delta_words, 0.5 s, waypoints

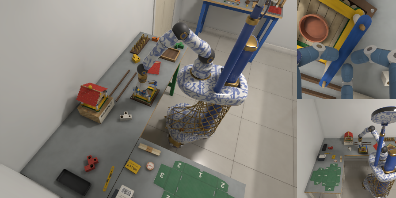R -12 1093 865, 1 100 -2, -42 -1 -91, 18, tips 0 -21 133, 12 8 132, -12 8 132. Base. Camera 1183, 2 80 60, 100 -3 0

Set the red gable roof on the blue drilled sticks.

R right 11 up 43 away 58 cw 19 open 22t500492499i511506501m489506501 B500500500
